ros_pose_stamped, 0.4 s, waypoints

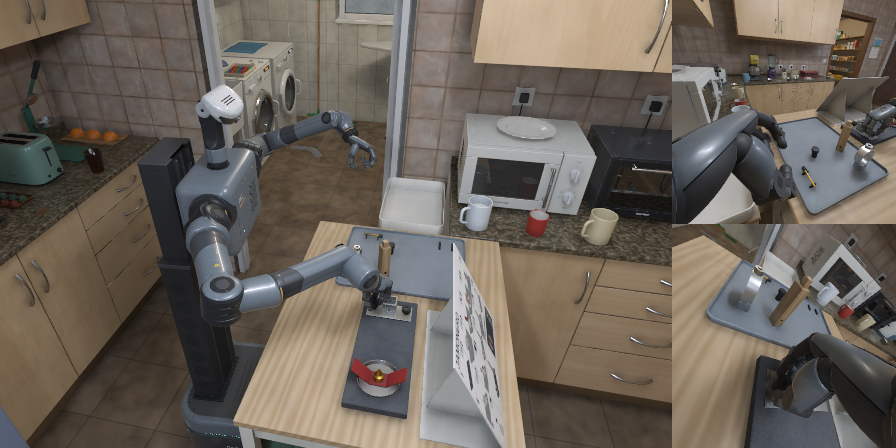R 540 -196 55, -1 -1 -100, 48 88 -1, 20, tips 16 29 123, 25 66 124, 6 67 124, -13 41 65. L 464 324 222, -1 -66 -75, -98 17 -13, 12, tips 17 -26 108, 26 -66 109, 6 -44 74, -13 -40 66. Base. Camera 551 -1178 1005, -10 82 -56, 99 12 0
right_pose: {position: {x: 0.5403, y: -0.1959, z: 0.0548}, orientation: {x: -0.249, y: -0.968, z: 0.006, w: 0.005}}
right_gripper: {position: 0.0204}
right_thumb: {thumb_x: 0.0161, thumb_y: 0.0294, thumb_z: 0.1230}
right_index: {index_x: 0.0253, index_y: 0.0659, index_z: 0.1239}
right_middle: {middle_x: 0.0056, middle_y: 0.0665, middle_z: 0.1236}
right_ring: {ring_x: -0.0132, ring_y: 0.0408, ring_z: 0.0645}
left_pose: {position: {x: 0.4636, y: 0.3243, z: 0.2219}, orientation: {x: 0.585, y: -0.731, z: 0.270, w: 0.224}}
left_gripper: {position: 0.0125}
left_thumb: {thumb_x: 0.0174, thumb_y: -0.0261, thumb_z: 0.1081}
left_index: {index_x: 0.0257, index_y: -0.0661, index_z: 0.1089}
left_middle: {middle_x: 0.0056, middle_y: -0.0441, middle_z: 0.0744}
left_ring: {ring_x: -0.0131, ring_y: -0.0404, ring_z: 0.0663}
base: {forward: 0.0000, left: 0.0000, turn_left: 0.000}

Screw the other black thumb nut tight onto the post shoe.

right_pose: {position: {x: 0.5396, y: -0.1963, z: 0.0558}, orientation: {x: -0.008, y: -1.000, z: 0.004, w: 0.002}}
right_gripper: {position: 0.0321}
right_thumb: {thumb_x: 0.0171, thumb_y: 0.0224, thumb_z: 0.1240}
right_index: {index_x: 0.0252, index_y: 0.0702, index_z: 0.1250}
right_middle: {middle_x: 0.0056, middle_y: 0.0702, middle_z: 0.1247}
right_ring: {ring_x: -0.0132, ring_y: 0.0398, ring_z: 0.0669}
left_pose: {position: {x: 0.4636, y: 0.3240, z: 0.2221}, orientation: {x: 0.585, y: -0.731, z: 0.270, w: 0.224}}
left_gripper: {position: 0.0123}
left_thumb: {thumb_x: 0.0174, thumb_y: -0.0262, thumb_z: 0.1081}
left_index: {index_x: 0.0253, index_y: -0.0662, index_z: 0.1088}
left_middle: {middle_x: 0.0056, middle_y: -0.0441, middle_z: 0.0746}
left_ring: {ring_x: -0.0133, ring_y: -0.0400, ring_z: 0.0658}
